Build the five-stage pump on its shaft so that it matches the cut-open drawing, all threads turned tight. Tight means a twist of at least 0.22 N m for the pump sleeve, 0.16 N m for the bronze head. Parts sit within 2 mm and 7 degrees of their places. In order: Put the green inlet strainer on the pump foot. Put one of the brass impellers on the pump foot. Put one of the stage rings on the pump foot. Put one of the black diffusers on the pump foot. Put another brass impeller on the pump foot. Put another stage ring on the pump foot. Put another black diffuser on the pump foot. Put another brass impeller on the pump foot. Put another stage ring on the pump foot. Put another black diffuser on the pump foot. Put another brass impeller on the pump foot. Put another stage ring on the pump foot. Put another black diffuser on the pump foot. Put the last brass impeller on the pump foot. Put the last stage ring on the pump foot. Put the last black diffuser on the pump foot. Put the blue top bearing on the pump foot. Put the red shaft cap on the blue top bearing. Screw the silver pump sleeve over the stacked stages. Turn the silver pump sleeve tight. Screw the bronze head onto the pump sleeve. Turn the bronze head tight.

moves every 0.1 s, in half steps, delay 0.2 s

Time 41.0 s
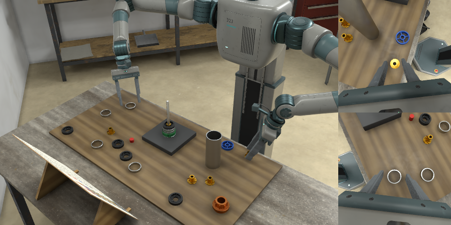C536 R438742611510592462403500475077e433649716 L564744517462592511527500596048e671661500

L502498502500500500461
hold
hold
hold
L500486502
L498466502
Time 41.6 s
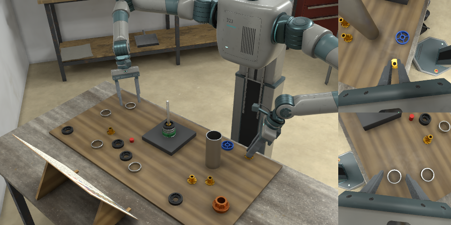C536 R438742611510592462403500475077e433649716 L564744517462592511527500596018e671661500

L480440509500498500500e484478489
L456422521e457472477
L428412532500496500500
L408412539500494500500
L399414546500494500500
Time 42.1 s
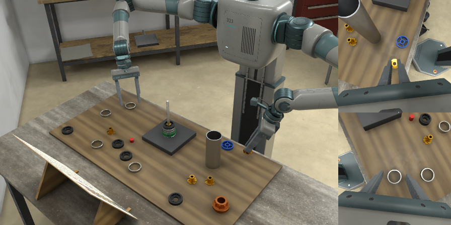C536 R438742611510592462403500475077e433649716 L561736518462592511526500596018e669658499

L395416547500494500500
Re498502498 L394416549500494500500e366460467
L395416547500494502500e366452476
L397416548500494502500
L395418547500492502500
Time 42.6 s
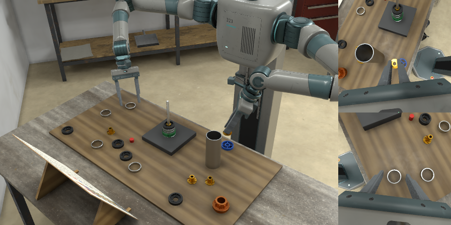C536 R438742611510592462403500475077e433649716 L540718527463592509522500598018e644652490

L392422549500492502500
L388428550500492502500
L386438552500494502500e357454521
L382448553500494502500e360458527
L380460553500494502500e363468534
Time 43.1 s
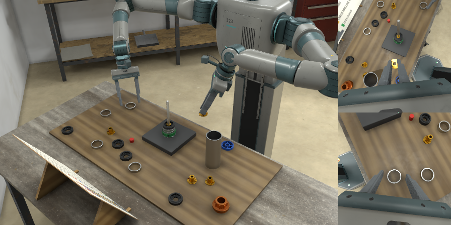C536 R438742611510592462403500475077e433650716 L516702537462592507517500599018e615641489

L382474553500494502500e367478541
L397484546500494502500
L421492537500494502500
L449496524
hold
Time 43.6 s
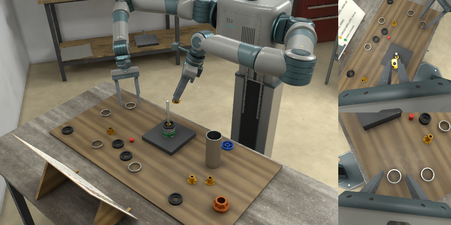C536 R437743611510592462403500475077e433650716 L491694548462592505512500599018e586634496

L493498503
hold
hold
hold
hold
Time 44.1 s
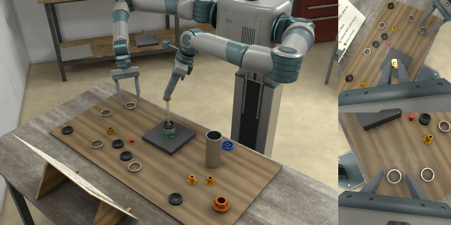C536 R438742611510592462403500475077e434650716 L484694551461592504511500599018e579634499

hold
L506498499
hold
hold
hold
R502506500 L504504501
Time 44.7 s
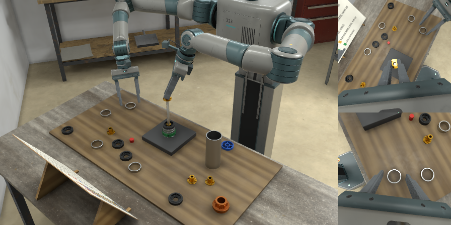C536 R438742611510592462403500475077e434650716 L484694551461592504511500599018e579634498

R504514501 L504510501500498500500
R504520501 L504516501
R504518501 L504518501
R502512502 L504514501
hold
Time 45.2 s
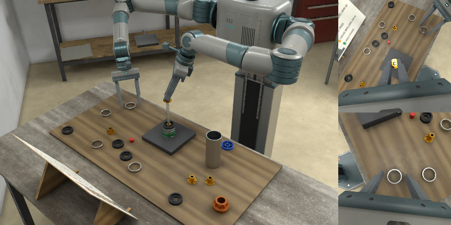C536 R438745611510592462403500475077e433650716 L484696551461592504510500600018e579635498

hold
hold
R504498501500500502464
hold
hold
hold
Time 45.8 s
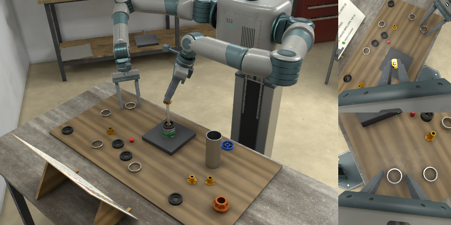C536 R438746612510592462403500475062e433651715 L484698551461592504510500600018e579636498

R502486500
R502464500e504488503
R502446498e503480505
R504440501
R504450501
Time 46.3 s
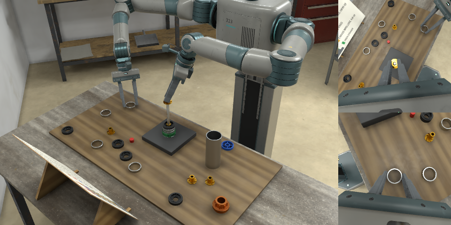C536 R438745611509592462403500475051e433650716 L484698551461592504510500600018e579636498

R502468500
hold
hold
hold
L504512501
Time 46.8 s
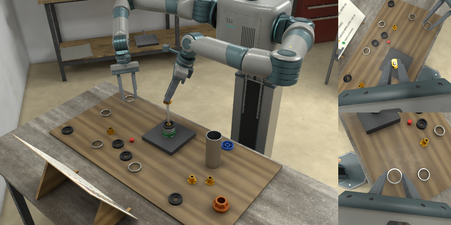C536 R438736612509592462403500475051e434648718 L484698551461592504510500600018e579636498

L504532501
L504558501
L504578501
L504588501
R507496497 L504592501e494560499
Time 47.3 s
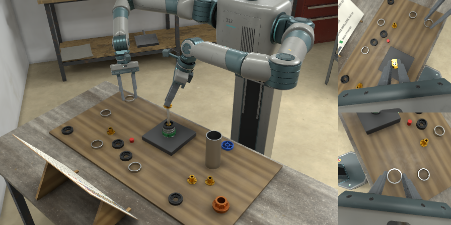C536 R437736612509592462403500475051e434648718 L484704551461592504510500600018e579639498

R514486488 L504584501e494552501
R525472472 L504570501
R540452452 L504550501
R554434434 L504532501
R564422421 L504516501
